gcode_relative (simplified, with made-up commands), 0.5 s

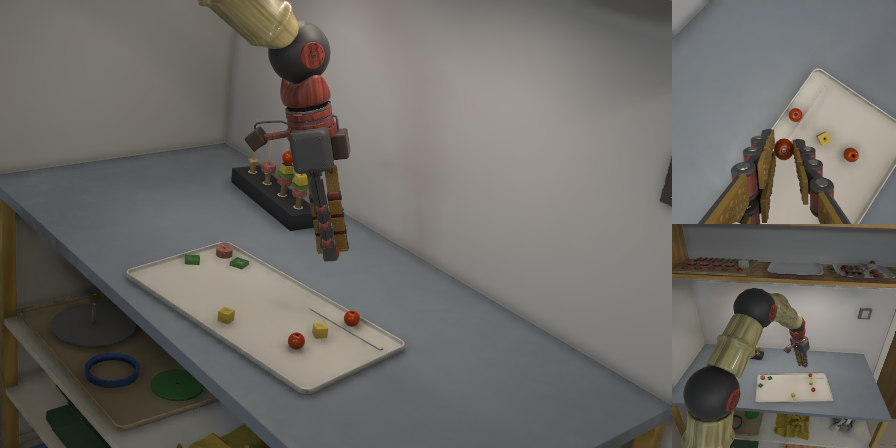R 720 -88 117, 22 -14 -96, -52 -85 1, 20. Base. Camera 134 -1196 691, 43 81 -40, 90 -42 12

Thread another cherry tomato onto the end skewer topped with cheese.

G91 G1 X31.2 Y109.9 Z25.5 A0.2 B0.1 C12.8 S15.9
